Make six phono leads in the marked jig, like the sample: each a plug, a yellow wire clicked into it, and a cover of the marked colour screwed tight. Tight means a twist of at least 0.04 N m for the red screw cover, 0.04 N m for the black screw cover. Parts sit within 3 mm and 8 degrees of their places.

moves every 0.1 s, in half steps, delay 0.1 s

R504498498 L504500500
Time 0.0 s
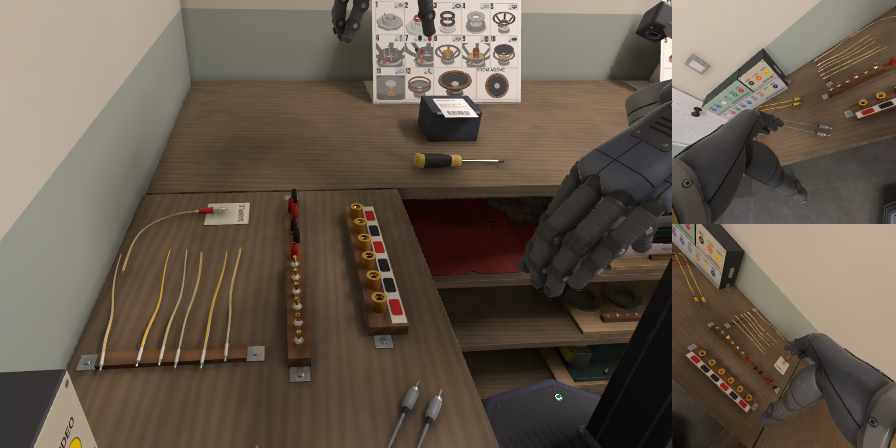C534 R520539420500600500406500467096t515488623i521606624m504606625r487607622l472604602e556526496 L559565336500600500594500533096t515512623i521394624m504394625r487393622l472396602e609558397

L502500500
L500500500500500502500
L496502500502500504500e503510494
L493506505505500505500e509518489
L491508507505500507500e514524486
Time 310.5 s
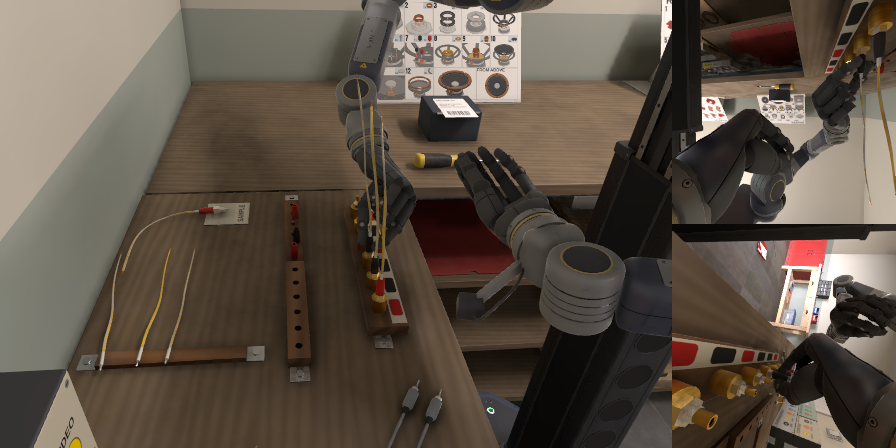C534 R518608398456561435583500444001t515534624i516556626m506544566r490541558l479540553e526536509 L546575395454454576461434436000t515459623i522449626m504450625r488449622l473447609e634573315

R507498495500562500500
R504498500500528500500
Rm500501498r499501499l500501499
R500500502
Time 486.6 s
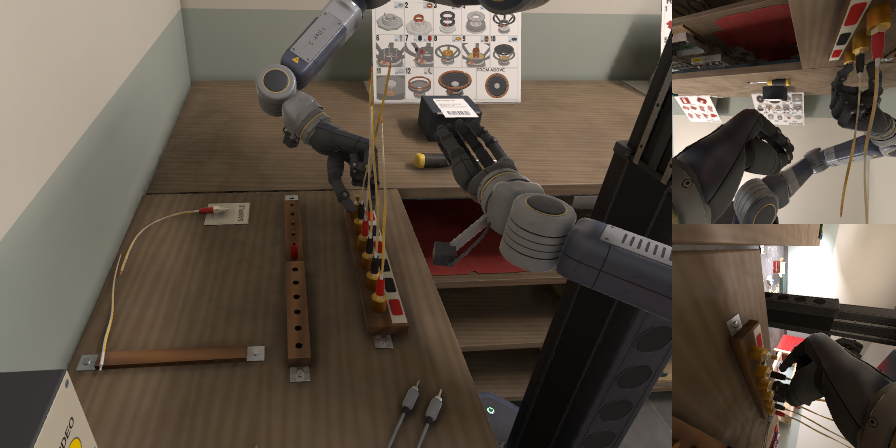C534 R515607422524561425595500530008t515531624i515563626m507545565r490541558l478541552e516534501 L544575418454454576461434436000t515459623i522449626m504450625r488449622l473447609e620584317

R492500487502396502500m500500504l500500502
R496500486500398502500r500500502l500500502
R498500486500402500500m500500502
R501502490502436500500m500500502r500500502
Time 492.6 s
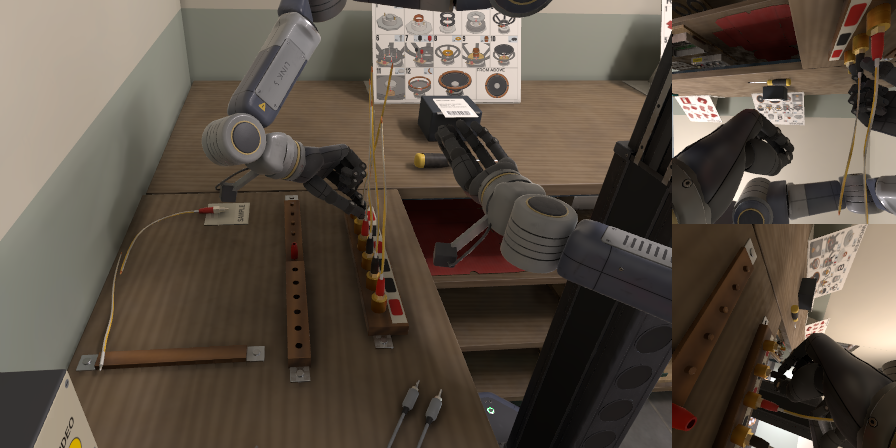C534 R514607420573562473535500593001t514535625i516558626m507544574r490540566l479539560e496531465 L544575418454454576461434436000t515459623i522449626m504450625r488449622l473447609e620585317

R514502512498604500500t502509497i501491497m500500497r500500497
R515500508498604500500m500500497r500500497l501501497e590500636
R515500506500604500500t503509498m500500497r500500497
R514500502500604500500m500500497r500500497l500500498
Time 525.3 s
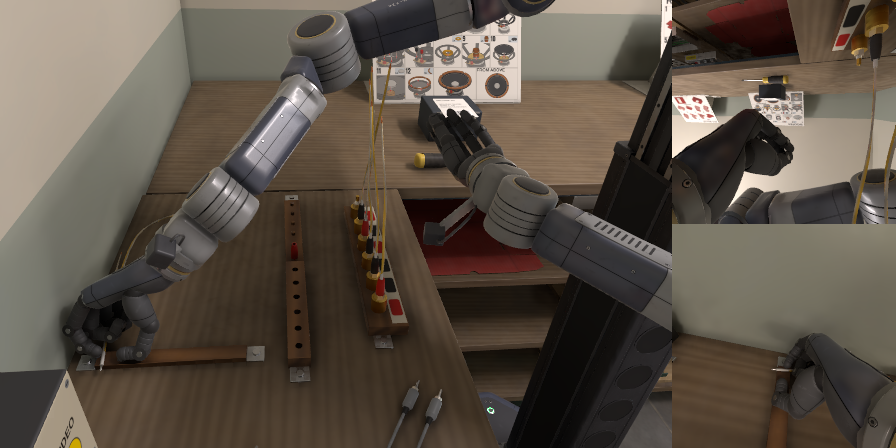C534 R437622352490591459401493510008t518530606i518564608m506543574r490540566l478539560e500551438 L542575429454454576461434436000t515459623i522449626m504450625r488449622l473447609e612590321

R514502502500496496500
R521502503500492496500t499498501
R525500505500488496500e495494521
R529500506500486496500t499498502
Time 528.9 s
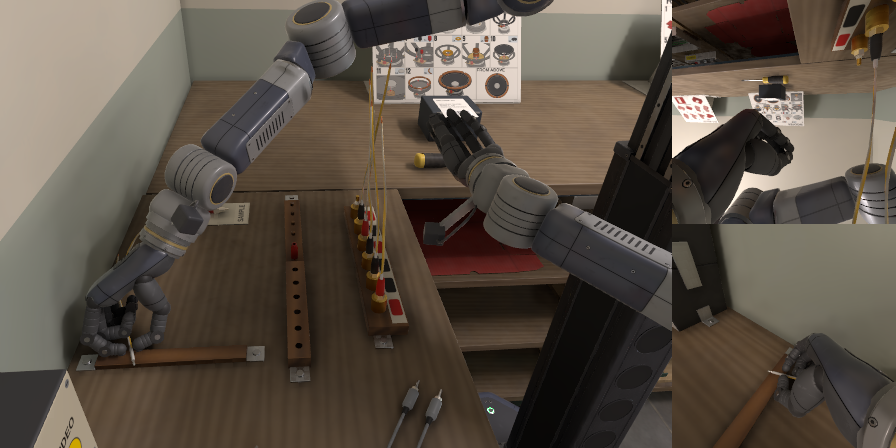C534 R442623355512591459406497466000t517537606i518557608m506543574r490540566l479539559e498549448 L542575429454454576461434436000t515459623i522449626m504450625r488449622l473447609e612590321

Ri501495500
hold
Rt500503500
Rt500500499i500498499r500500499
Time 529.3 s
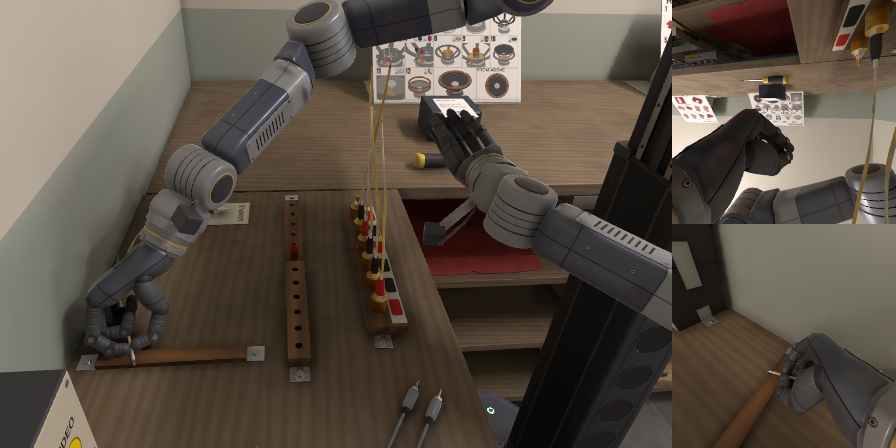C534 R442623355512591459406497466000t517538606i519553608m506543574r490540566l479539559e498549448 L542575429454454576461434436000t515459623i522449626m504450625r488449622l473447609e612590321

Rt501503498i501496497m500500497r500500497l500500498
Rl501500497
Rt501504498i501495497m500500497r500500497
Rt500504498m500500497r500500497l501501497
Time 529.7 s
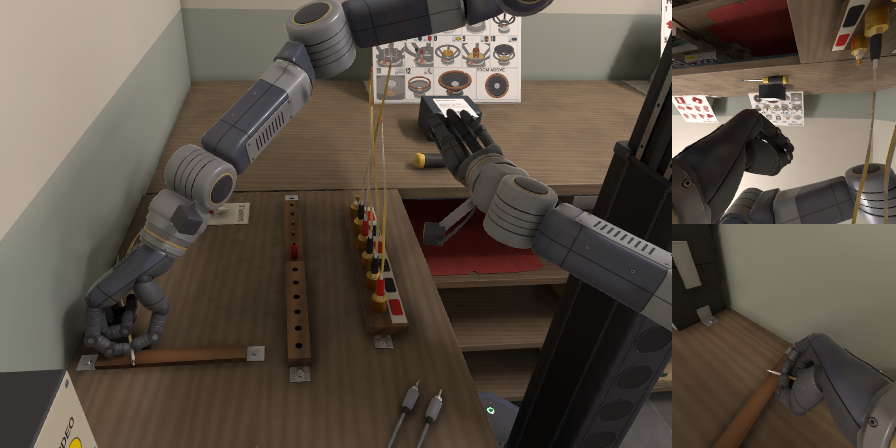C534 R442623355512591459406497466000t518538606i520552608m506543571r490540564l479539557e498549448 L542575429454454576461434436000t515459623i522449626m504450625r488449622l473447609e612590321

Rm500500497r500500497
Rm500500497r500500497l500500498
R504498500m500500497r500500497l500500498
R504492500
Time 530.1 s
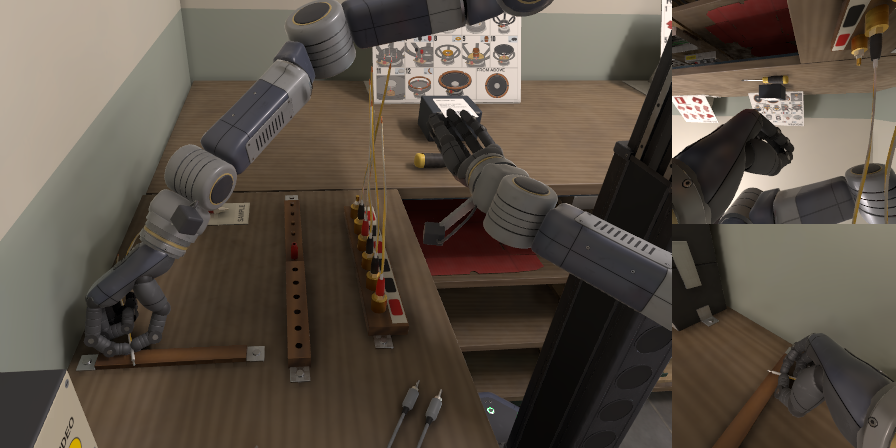C534 R442623355512591459406497466000t518538606i520552608m506544568r491540560l479540554e498549448 L542575429454454576461434436000t515459623i522449626m504450625r488449622l473447609e612590321

R504484500502500502500t500503499i500496498m500500497r499501498l500501498
R506472499510502503500t500502499i500497499m500501498e489468493
R508464499518502502500i500498499m500501500r499502500l500501500
R510456499523504503500m500500502r500501501l500500501
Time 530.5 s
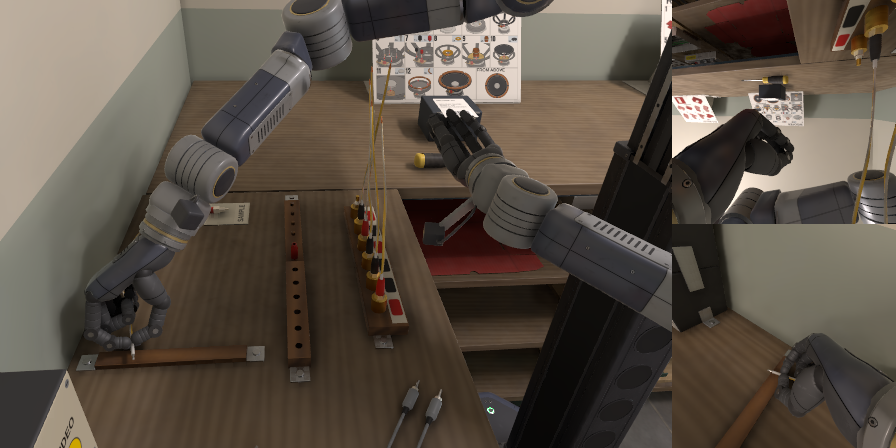C534 R443619355511593464406498467000t518538606i520552608m506544565r490541558l479541552e497546448 L542575429454454576461434436000t515459623i522449626m504450625r488449622l473447609e612590321

R514456500525504505500r500500502l500499502
R521458503515498504500
R528462511502492502500
R534460518499482504500e498472547
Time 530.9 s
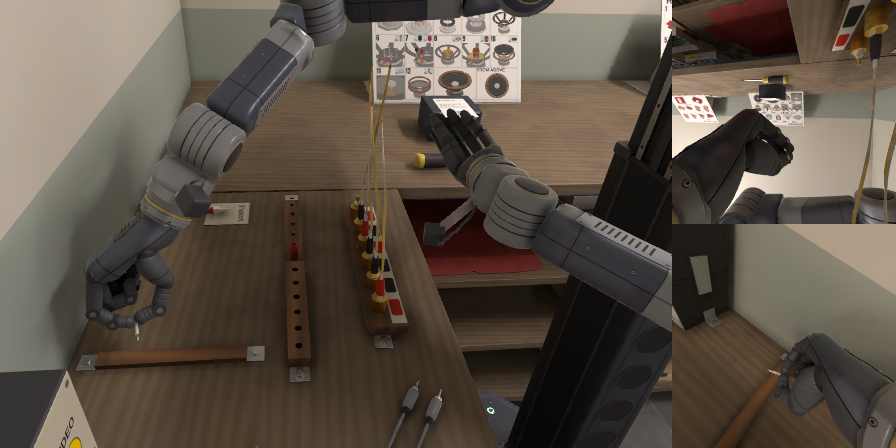C534 R446610355508597477406500466000t518538606i519552608m506544567r490541560l478540554e495537446 L542575429454454576461434436000t515459623i522449626m504450625r488449622l473447609e612590321

R541454523499472510500e499466557
R549454534501458522500m500500501r500500501e503466570
R552458546502444534500e511468587
R552462560503440540500t500503499i500497498r500501500e518464593
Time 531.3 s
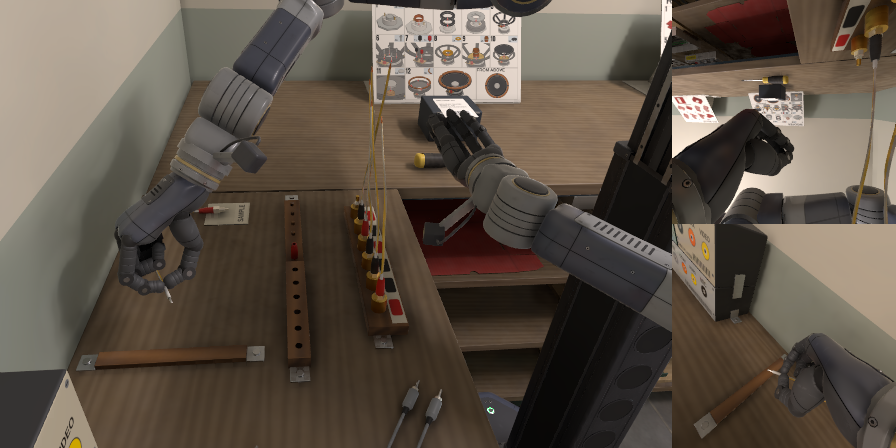C534 R455600362501598478418488443000t518538606i519552608m506544567r490541560l478540554e494530458 L542575429454454576461434436000t515459623i522449626m504450625r488449622l473447609e612590321

R553468572503440542500i500496498m500500499r500501498l501501499
R553474582505442544500t500504498m500500498
R550478591506446548500i501495497m500500497r500501497l500501498
R546484597508450549500
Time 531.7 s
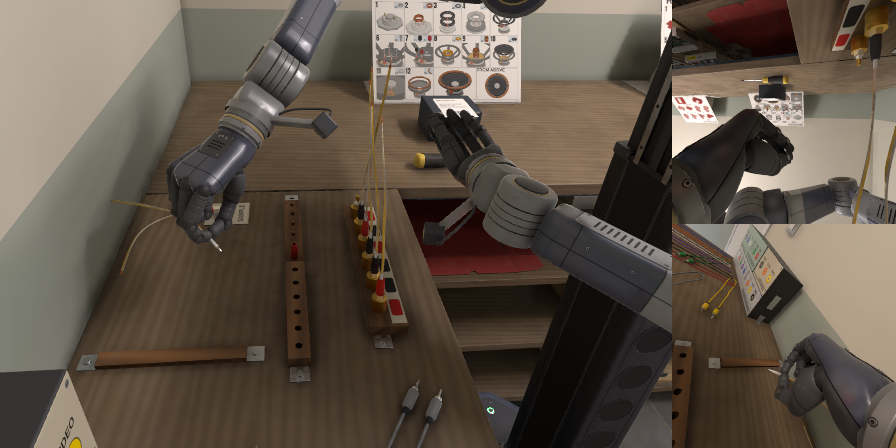C534 R465593378478595477458469414000t517538606i519552608m507544566r490542559l479541553e501523480 L542575429454454576461434436000t515459623i522449626m504450625r488449622l473447609e612591321

R545488601508454549500t501505498m500501498r500501498l500501498
R545490603508456549500
R545492603510460551500
R549494601510462551500
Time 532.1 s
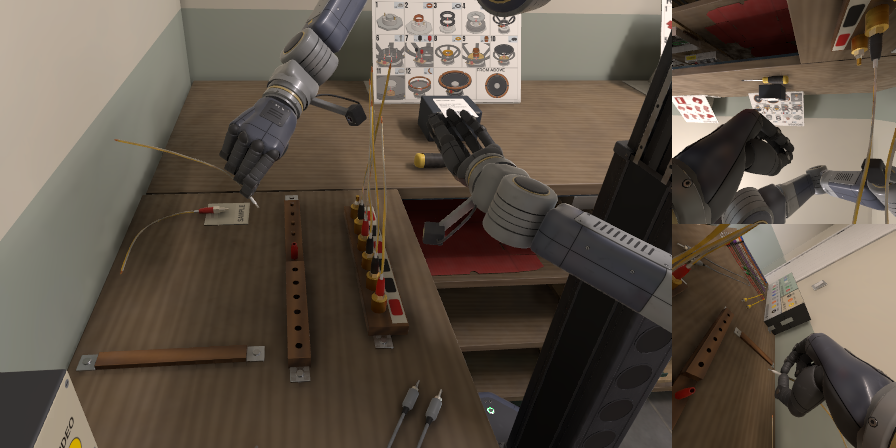C534 R474590401452582470503467406000t518538606i519552608m507545564r490543557l478542551e517520503 L542575430454454576461434436000t515459623i522449626m504450625r488449622l473447609e612591322

R556494596510464549500
R564496589512468547500
R567496582512470545500
R572502574509470541500
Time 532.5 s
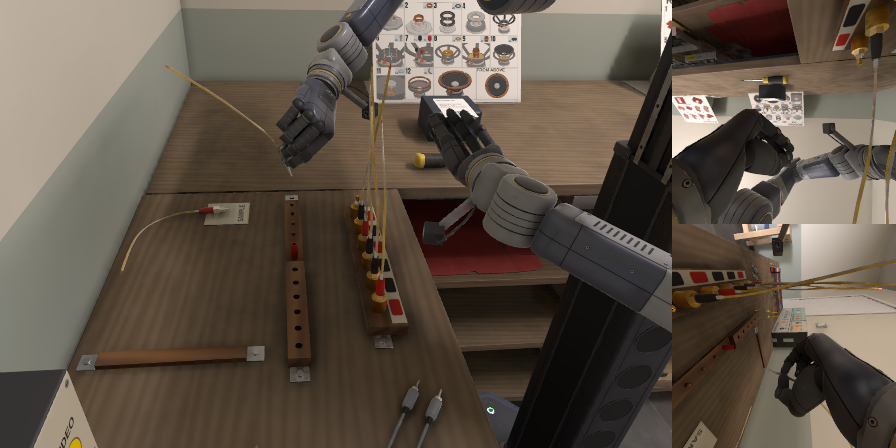C534 R486588421433563461537482409000t518538606i519552608m507545563r490543556l478542551e541519518 L542575430454454576461434436000t515459623i522449626m504450625r488449622l473447609e612591322

R574510561507470537500
R572522543502470534500
R568534528500470528500
R560542511495472525500
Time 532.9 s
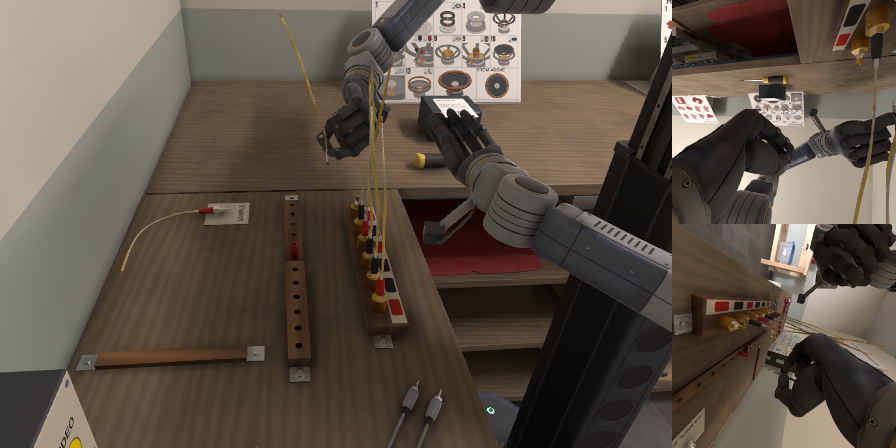C534 R502590432428544446559498419000t518538606i519552608m507545563r490543556l478542551e565521524 L542575430454454576461434436000t515459623i522449626m504450625r488449622l473447609e612591322

R548548498491474523500
R537546491492480513500
R529536490496488500500
R517520492t500504498m500500499
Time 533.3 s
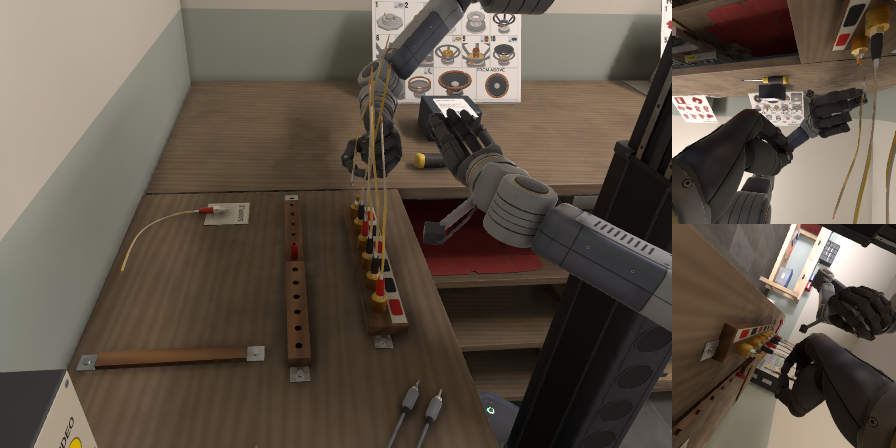C534 R512599432433531432572503430000t518538606i519552608m507545563r490543556l478542551e572533523 L542575430454454576461434436000t515459623i522449626m504450625r488449622l473447609e612591322

Rt500503498i501497498m500500501r500500501l500499501
R502500500500500498500m500499502r500499502l501499502
R500500500m500499503r500499502l501499502
Rm500499503r500499502l501499502
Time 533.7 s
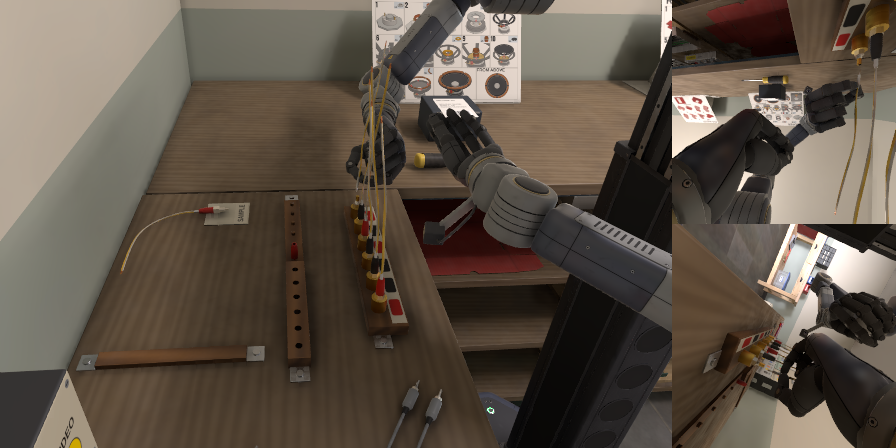C534 R514601431435532431573501431000t518538606i520552608m507544565r490542558l479541552e571534523 L542575430454454576461434436000t515459623i522449626m504450625r488449622l473447609e612591322

hold
hold
hold
hold
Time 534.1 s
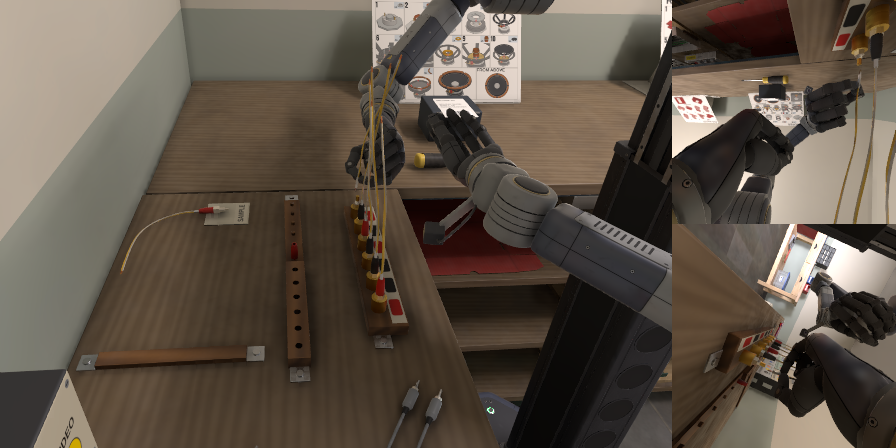C534 R513601431435532431573501431000t518538606i520552608m507544567r490542560l479540554e571534523 L542575430454454576461434436000t515459623i522449626m504450625r488449622l473447609e612591322

hold
hold
R502500498
R501500496
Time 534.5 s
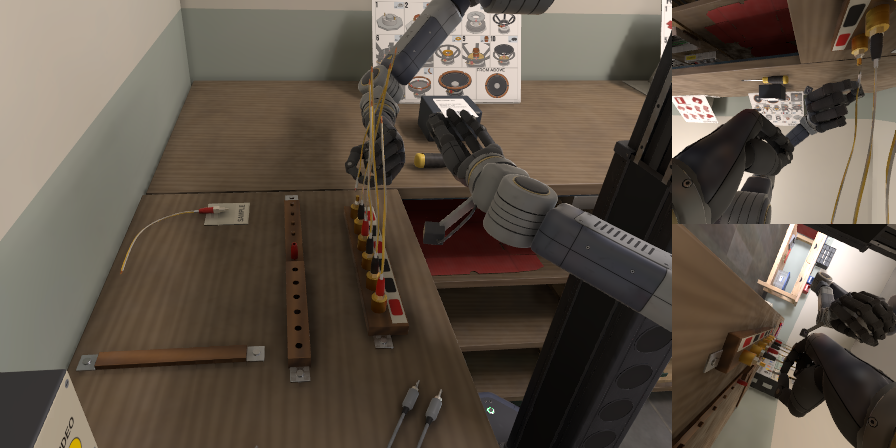C534 R513601431435532431573501431000t518538606i520552608m507544567r490542560l479540554e571534523 L542575430454454576461434436000t515459623i522449626m504450625r488449622l473447609e612591322

hold
R502498498
hold
hold
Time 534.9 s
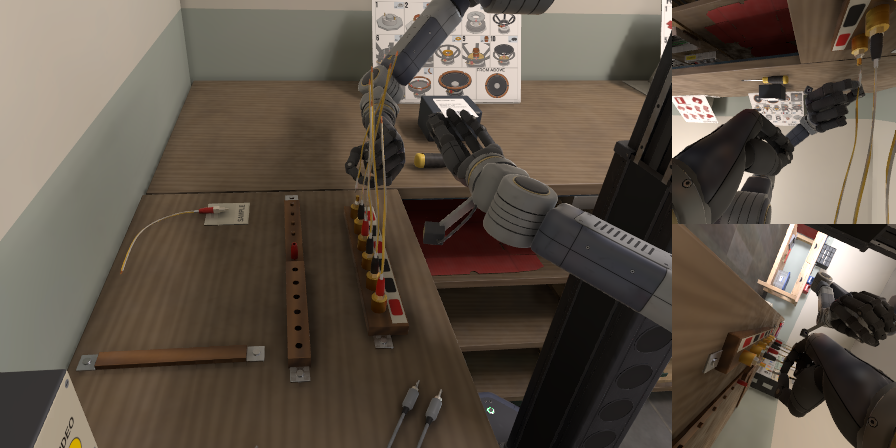C534 R513601431435532431573501431000t518538606i520552608m507544567r490542560l479540554e571534523 L542575430454454576461434436000t515459623i522449626m504450625r488449622l473447609e612591322

hold
hold
hold
R503502496505500493500 Le502486498
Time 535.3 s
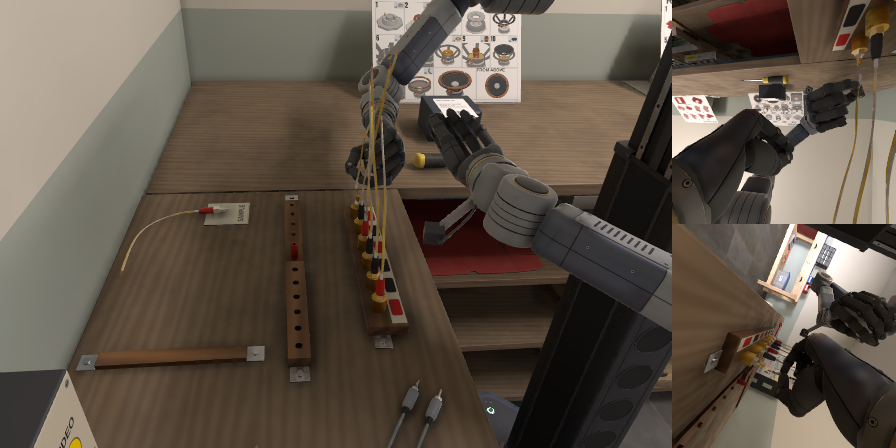C534 R513601431435532431573501431000t518538606i520552608m507544567r490542560l479540554e571534523 L542575430454454576461434436000t515459623i522449626m504450625r488449622l473447609e612591322

R505504493508500487500
R503504494507500489500
R501504496
R502502498
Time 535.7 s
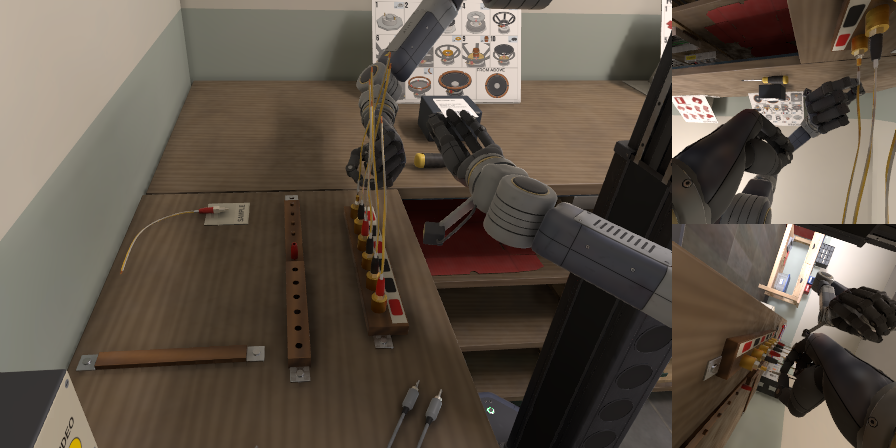C534 R514602430437540433573499431000t518538606i520552608m507544567r490542560l479540554e567531523 L542575430454454576461434436000t515459623i522449626m504450625r488449622l473447609e612589321

R502504500
R502506500
R502506500
hold
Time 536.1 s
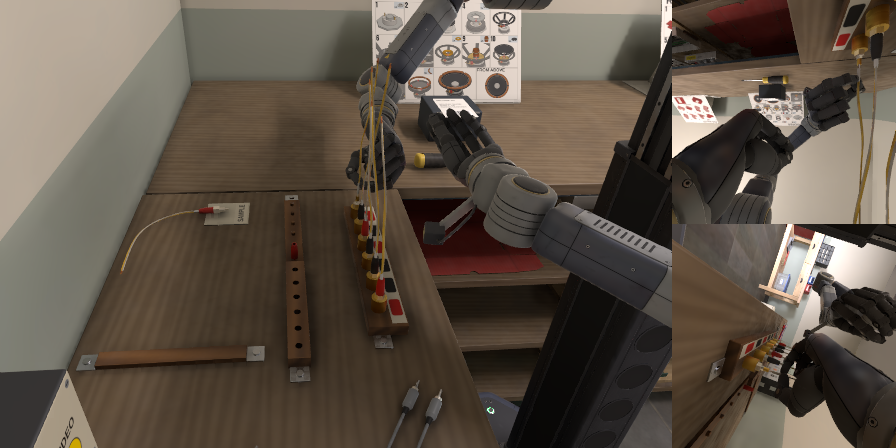C534 R514604430437539433573499431000t518538606i520552608m507544567r490542560l479540554e567532523 L542575430454454576461434436000t515459623i522449626m504450625r488449622l473447609e612589321

R502500498
hold
hold
hold
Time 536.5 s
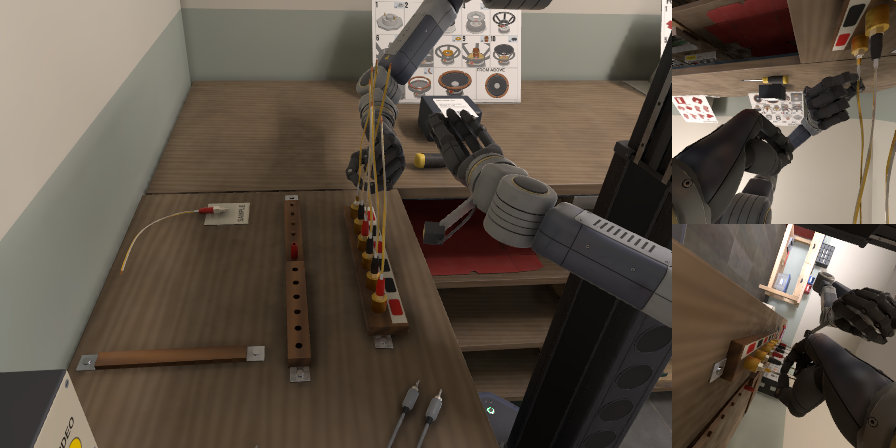C534 R514604430437539433573499431000t518538606i520552608m507544567r490542560l479540554e567533523 L542575430454454576461434436000t515459623i522449626m504450625r488449622l473447609e612589321

R502500498
R502502498t500505498i500495497m500500501r500500501l500500501
R502506500t500509496i501492495m500501500r499500500
R502506500t501511494i502489493m500501498r500501498l500501499
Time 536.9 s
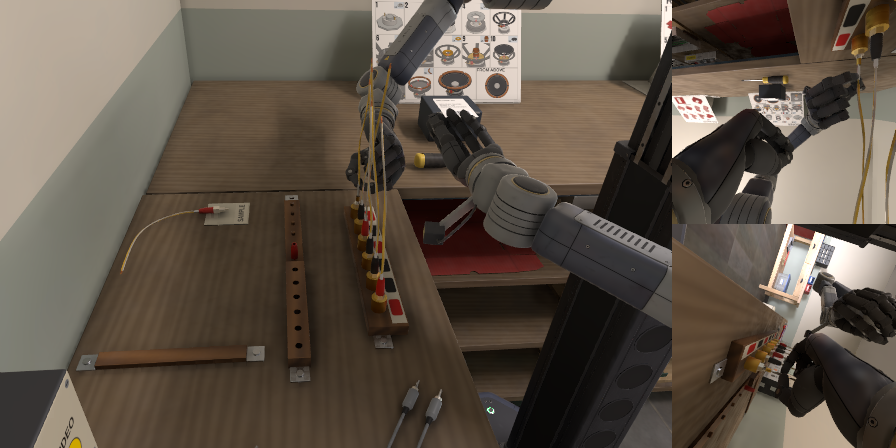C534 R514604430437539433573499431000t517538606i519552608m507544568r490542560l479540554e567533523 L542575430454454576461434436000t515459623i522449626m504450625r488449622l473447609e612589321

R502508498m500500497l500501498
R502510498t502513492i503487490m500500497r500501497
R500508500t503515491i503485489m500501498l500501498
R500508502t504517490i504483487
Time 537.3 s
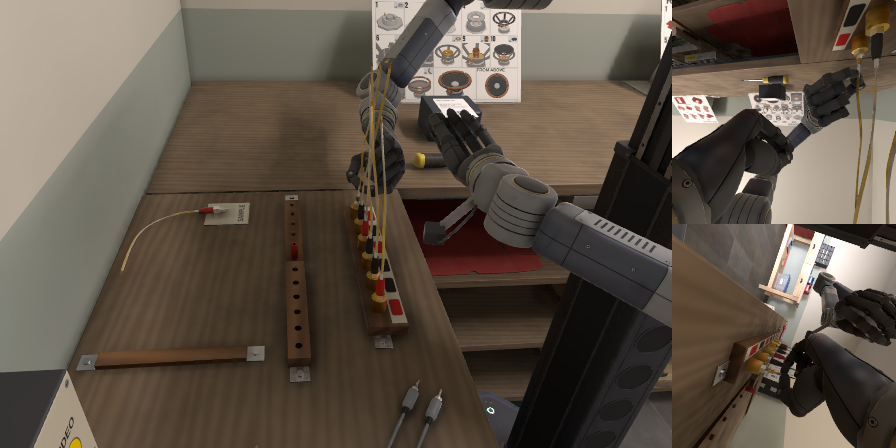C534 R514605430437539433573499431000t516539606i519552609m507544564r490543557l478541553e567534523 L542575430454454576461434436000t515459623i522449626m504450625r488449622l473447609e612589321

Rt505519488i505481485m500501499r500500499
Rt505521486i505480483m500500499
Rt505522485i505479481
hold
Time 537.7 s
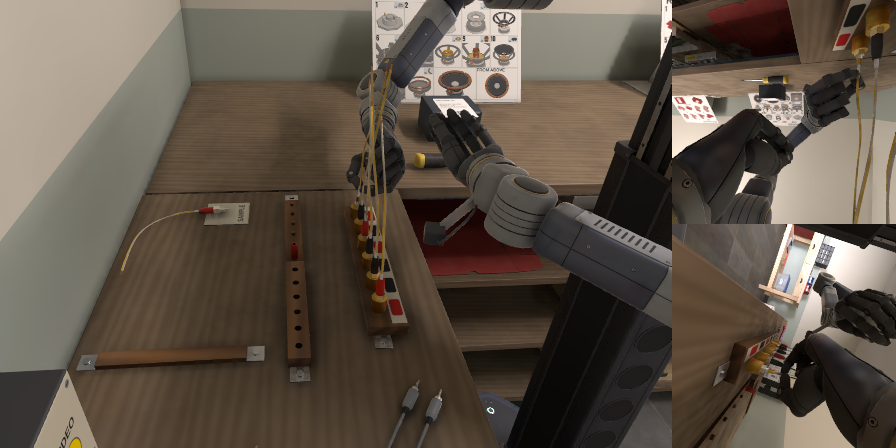C534 R514605430437539433573499431000t515539606i519552609m507545563r490543556l478542551e567534523 L542575430454454576461434436000t515459623i522449626m504450625r488449622l473447609e612589321

hold
hold
hold
hold
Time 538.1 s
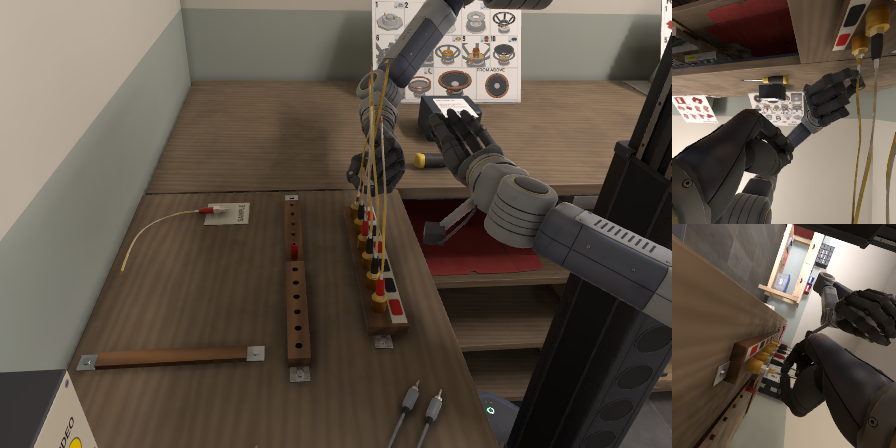C534 R514605430437539433573499431000t516539606i519552609m507545563r490543556l478542551e567534523 L542575430454454576461434436000t515459623i522449626m504450625r488449622l473447609e612589321

hold
hold
R500500500
R500496500
R500494500
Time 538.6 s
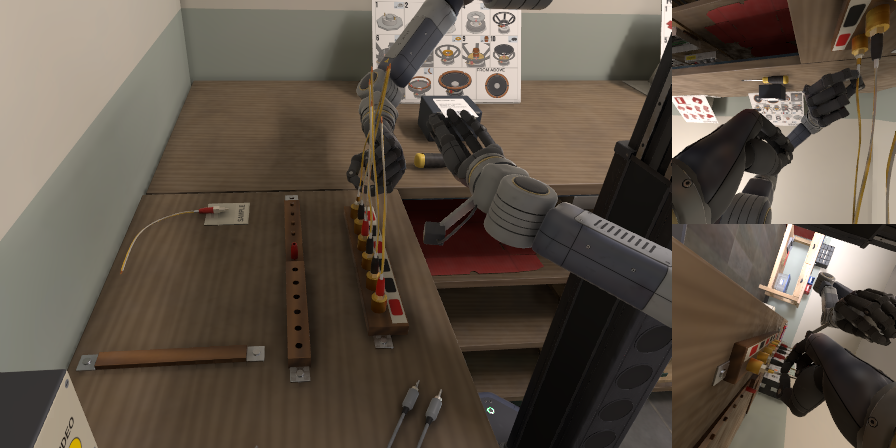C534 R514605430437540433573499431000t516539606i519552609m507545563r490543556l478542551e567534523 L542575430454454576461434436000t515459623i522449626m504450625r488449622l473447609e612589321

R500492500t506519487i505480483
Rt505516490i504483486m500500499r500501499l500500499
Rt504511494i503487490r500501498
Rt504510495i503488491
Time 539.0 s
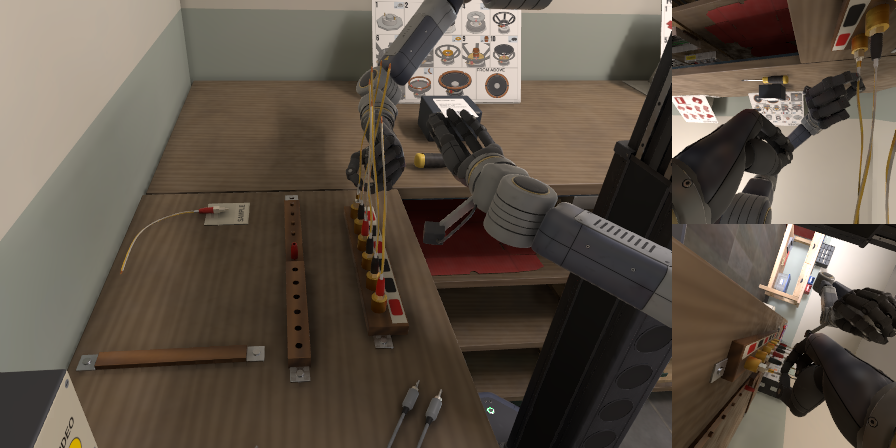C534 R514604430437539433573499431000t516539606i519552609m507545562r490543556l478542551e567533523 L542575430454454576461434436000t515459623i522449626m504450625r488449622l473447609e612589321

Rr499500500
hold
hold
hold
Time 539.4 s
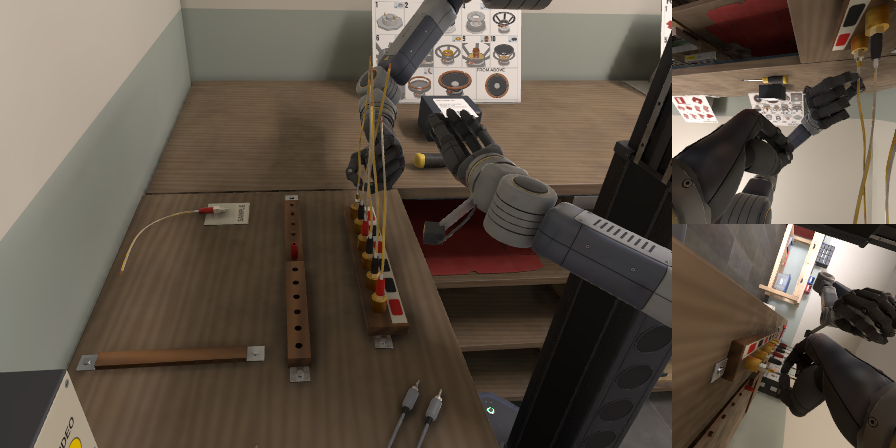C534 R514604430437539433573499431000t516539606i519552609m507545562r489543555l478542550e567533523 L542575430454454576461434436000t515459623i522449626m504450625r488449622l473447609e612589321

hold
R502502498t503509496i502490493m500500501
Rt501504498i501496497
Rt500499500i500501500m500500499
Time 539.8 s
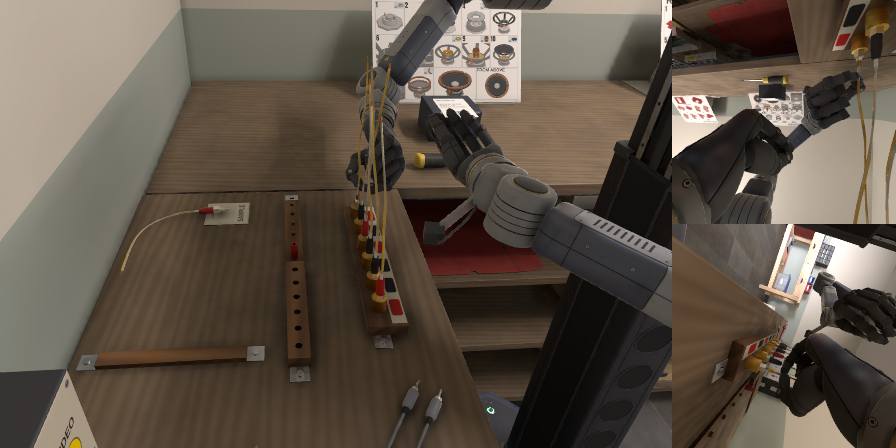C534 R514604430437539433573499431000t516539606i519552609m507545562r489543555l478542550e567533523 L542575430454454576461434436000t515459623i522449626m504450625r488449622l473447609e612589321

R502500500t500498500i500502500m500500499
Rt500496500i499503500
R504500500t500492500i498509500m500499503r500499502l500499501
R517494510t501495500i499508499m500498507r501496504l501498505
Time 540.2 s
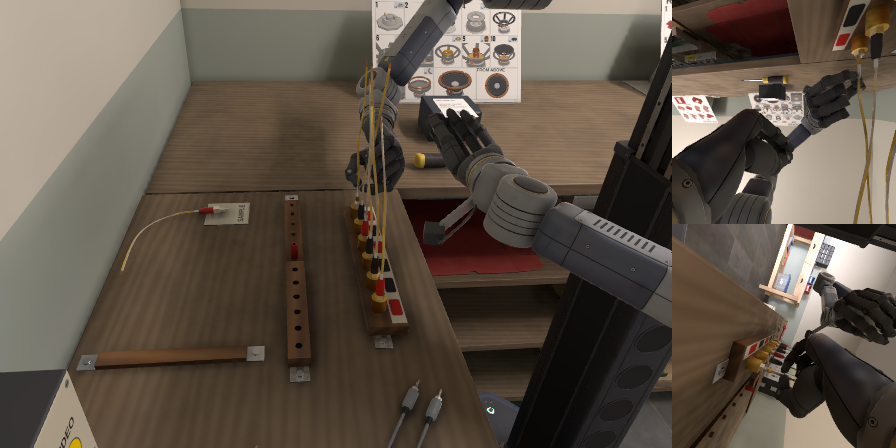C534 R514605430437539433573499431000t516536606i519555609m507545562r489543555l478542550e567533523 L542575430454454576461434436000t515459623i522449626m504450625r488449622l473447609e612589321

R527486523502498500500m500498508r500499505l501499504
R521478540506488497500t501500500m500499507r500499503l501499506
R505474554510476497500m500501506r500501504
R475474558513466494500r500500504l501499504
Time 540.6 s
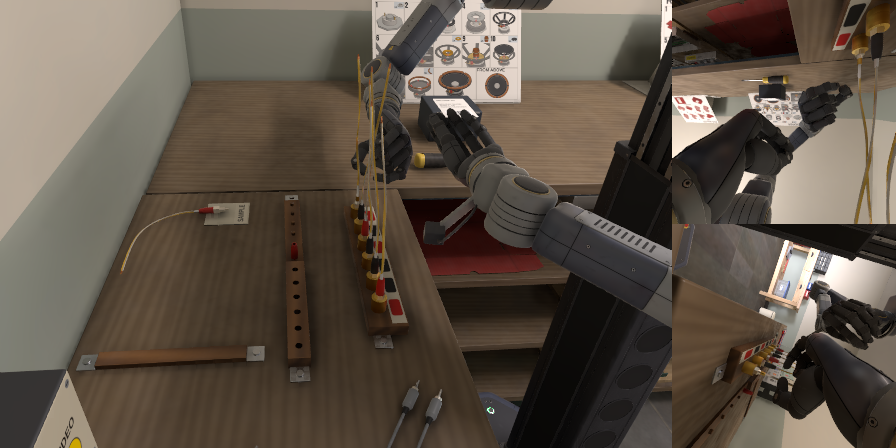C534 R518601437442542431577500436005t517532606i518562608m507543571r490541561l478540556e570527524 L542575430454454576461434436000t515459623i522449626m504450625r488449622l473447609e612589321

R448474555515458492500l500500502
R435476546517454492500r500500502l500500501e395470481
R437478540519454492500r500500502e400488474
R445482531517458492500e407488469
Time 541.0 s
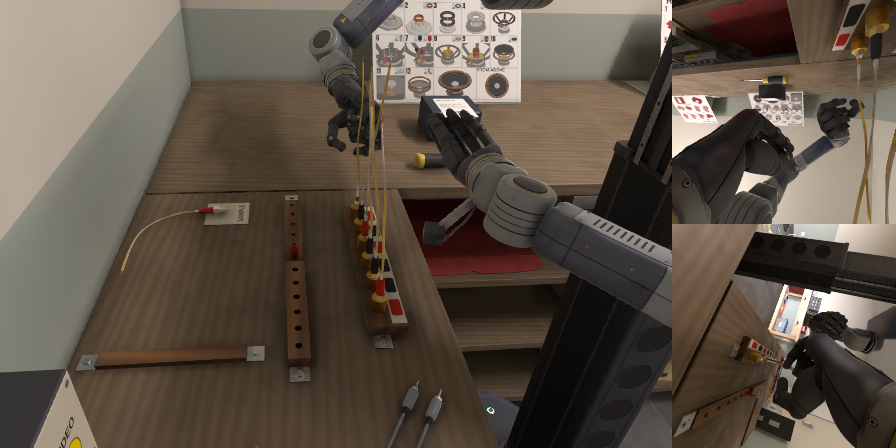C534 R508596449469554422593501464006t517532606i518562608m507544574r490541565l478539559e551516521 L542575430454454576461434436000t515459623i522449626m504450625r488449622l473447609e612589321

R458486521515466494500r500499501e426496471
R479492511510480497500
hold
hold
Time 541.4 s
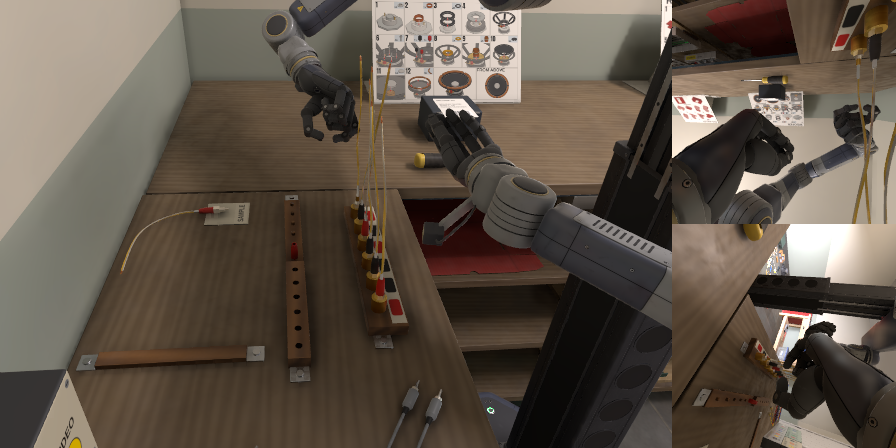C534 R501594453488562422599499484006t517532606i518562608m507544574r490540566l478539559e536515516 L542575430454454576461434436000t515459623i522449626m504450625r488449622l473447609e612589321

hold
hold
hold
Rt500499501i499501502
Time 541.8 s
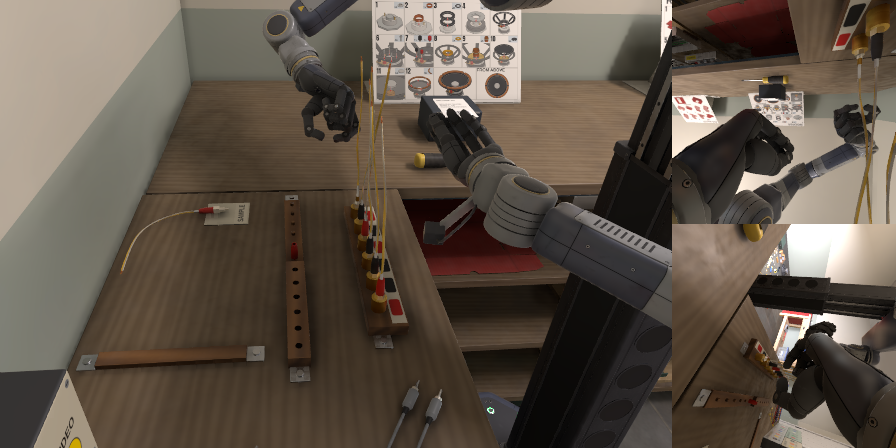C534 R501594453488562422599500484006t517532606i518562608m507544574r490540566l478539559e536514516 L542575430454454576461434436000t515459623i522449626m504450625r488449622l473447609e612589321

Rt501492509i498509511
Rt501481517i497526517
Rt499464515i498535512
Rt500465507i500528504
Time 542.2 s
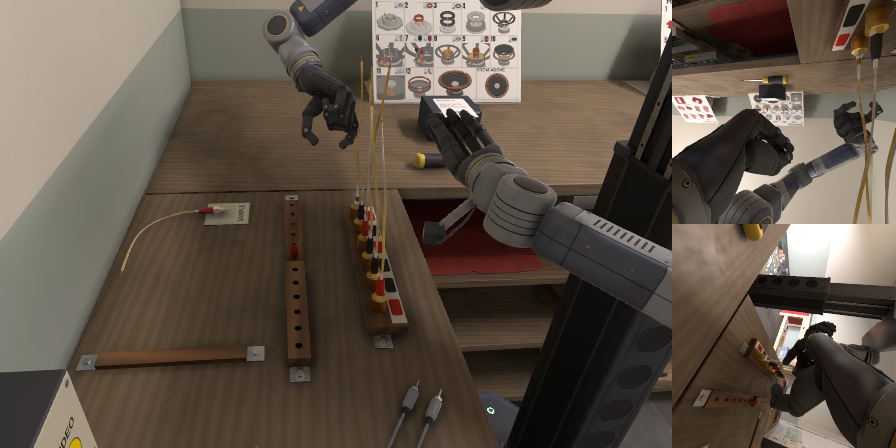C534 R501594453487562422599500484030t518518620i515582624m507544574r490540566l478539559e536515516 L542575430454454576461434436000t515459623i522449626m504450625r488449622l473447609e612589321

Rt498477500i501516499
Rt498491498i501507498
Rt498497499i500503499
hold
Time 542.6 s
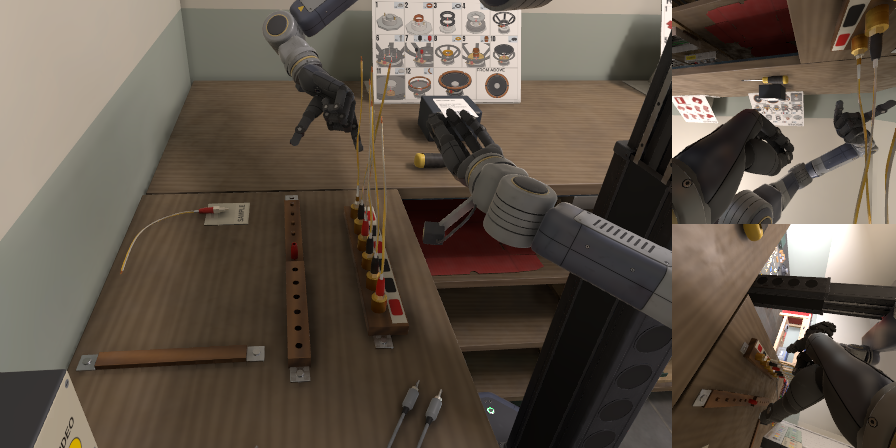C534 R501594453487562422599500484070t516489623i516604624m507544574r490540566l478539559e536515516 L542575430454454576461434436000t515459623i522449626m504450625r488449622l473447609e612589321

hold
R499502488500496500500t500509501i500496501
R493506477500492500500t500517501i500488501
R490510467500490500500t500515501i500488501
R489512463500490500500t500513500i500491499
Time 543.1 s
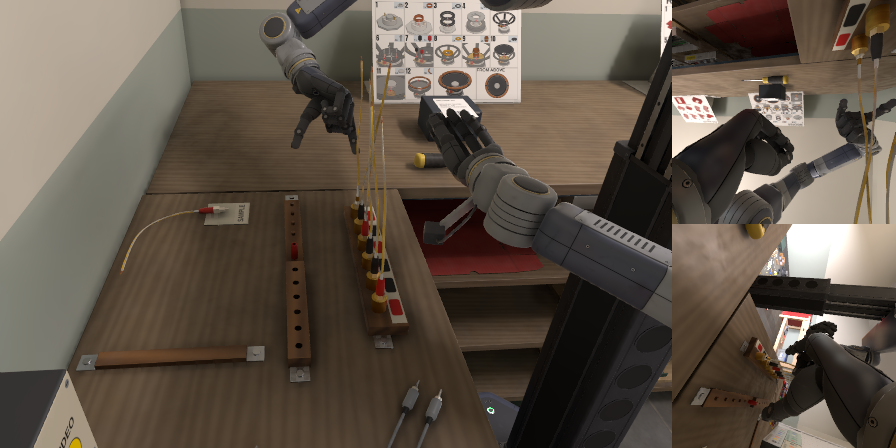C534 R500595451490562422599500487059t515497624i515598626m507544574r490540566l478539559e533516515 L542575430454454576461434436000t515459623i522449626m504450625r488449622l473447609e612589321

R489514457500490502500t500514500i500491499
R488514453500490502500t500514500i500489500
R488516449500490500500t500512500i500488500
R485516447500490500500t500509500i500488500
